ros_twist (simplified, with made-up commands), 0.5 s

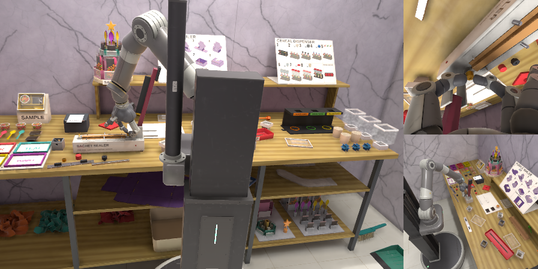R 469 386 88, 33 -8 -94, 60 79 14, 11, tips 0 -20 158, 30 124 157, 0 15 160, -30 124 157. Base. Camera -1008 149 739, 91 -8 -40, -6 -100 7

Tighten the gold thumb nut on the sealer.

twist: {linear: {x: 0.004, y: -0.002, z: 0.000}, angular: {x: 0.00, y: 0.00, z: -1.56}}
gripper: {position: 0.000}
thumb: {thumb_x: 0.000, thumb_y: 0.022, thumb_z: -0.009}
index: {index_x: 0.000, index_y: -0.020, index_z: 0.014}
middle: {middle_x: 0.000, middle_y: -0.024, middle_z: -0.017}
ring: {ring_x: 0.000, ring_y: -0.021, ring_z: 0.016}
cmd_vel: {linear: {x: 0.000, y: 0.000}, angular: {z: 0.000}}
